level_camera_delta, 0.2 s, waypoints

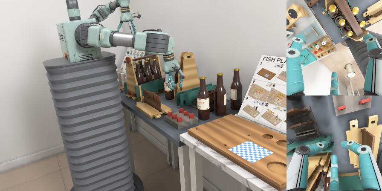R 135 383 1273, 14 99 3, -94 12 30, 37, tips 0 -26 147, 23 13 147, -23 14 147. L -116 110 1714, 0 100 0, 43 0 -90, 142, tips 0 82 147, 71 -41 147, -71 -41 147. Base. Camera 538, -4 31 95, 99 11 0

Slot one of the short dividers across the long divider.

R538506488506521497500t500499500i500500500m499501500 L500500502500500500500 B500500500
